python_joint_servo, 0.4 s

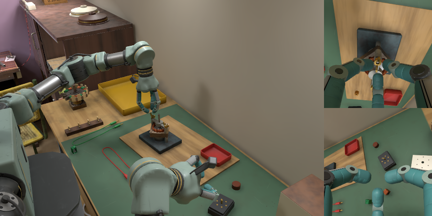R joints 56 57 -21 128 -142 105 -30, 519 -270 229, 71 34 -62, -33 -61 -72, 24, tips 0 -20 133, 17 10 132, -17 10 132. L joints 97 40 -83 72 -123 119 45, 596 274 145, 3 -14 -99, 62 78 -9, 17, tips 0 17 147, 14 -8 147, -15 -8 147. Torso joints 255. Base. Camera 201 -777 804, 34 79 -51, 91 -41 -4
right.servo_j([0.981, 1.000, -0.371, 2.228, -2.481, 1.828, -0.517])
right.gripper.move(0.024)
right.move_thumb(0.000, -0.020, 0.133)
right.move_index(0.017, 0.010, 0.132)
right.move_middle(-0.017, 0.010, 0.132)
left.servo_j([1.693, 0.692, -1.448, 1.248, -2.150, 2.075, 0.784])
left.gripper.move(0.017)
left.move_thumb(0.000, 0.017, 0.147)
left.move_index(0.014, -0.008, 0.147)
left.move_middle(-0.015, -0.008, 0.147)
torso.move(0.255)
base.move(0.000, 0.000, 0.000)

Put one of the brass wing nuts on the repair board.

right.servo_j([0.979, 1.000, -0.370, 2.229, -2.482, 1.827, -0.516])
right.move_thumb(0.000, -0.019, 0.133)
left.servo_j([1.778, 0.678, -1.614, 1.243, -2.043, 1.997, -0.262])
